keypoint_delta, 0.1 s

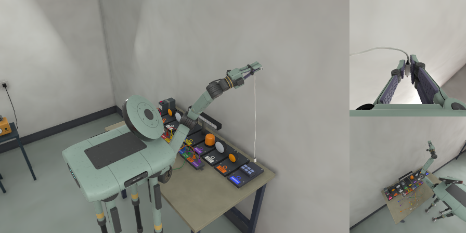R 413 537 1276, 88 -41 22, -38 -91 -18, 12. Base. Camera 1301, -1 55 84, 100 1 0

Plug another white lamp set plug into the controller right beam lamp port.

R465501465499489482508510487 B500500500
